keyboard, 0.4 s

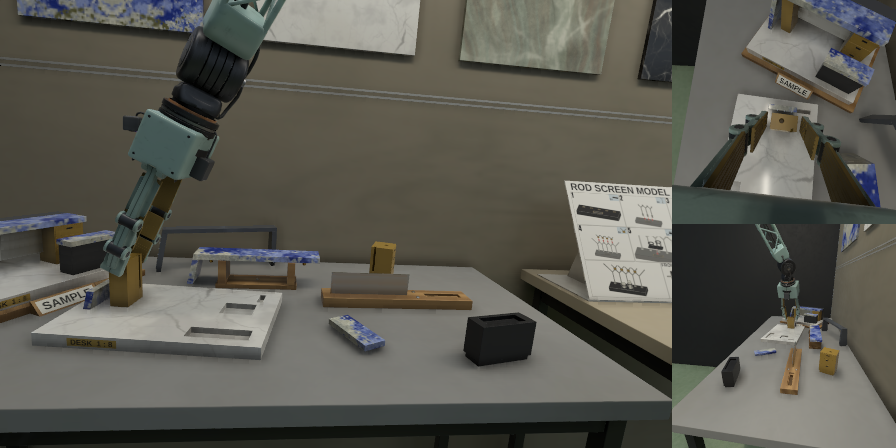R -337 194 636, -41 91 0, 1 0 100, 66. Camera 1151, 1 19 98, 100 -7 0

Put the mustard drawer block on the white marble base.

> d61 r42 w27 e2 j1 z12
